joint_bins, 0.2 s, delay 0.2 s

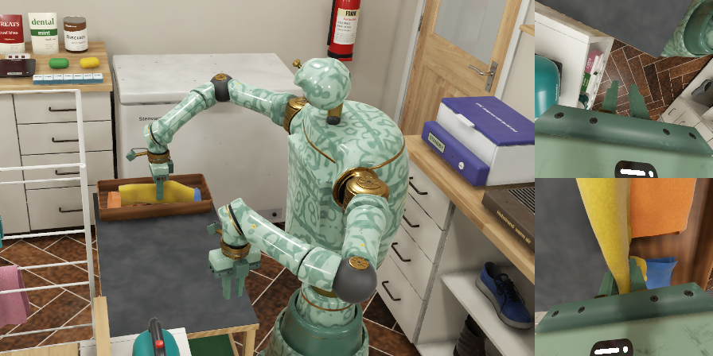R joints 101 57 -109 97 117 -84 62, 494 -320 69, 0 7 -100, 2 -100 -7, 19. L joints 97 67 -85 123 130 -115 14, 402 296 169, -1 0 -100, -99 -17 1, 20. Torso joints 319. Base. Camera 712 1371 1132, -28 -82 -50, -96 28 8

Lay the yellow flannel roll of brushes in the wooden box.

124 131 130 124 130 132 118 34 128 128 128 128 128 128 128 46 128 128 128 128
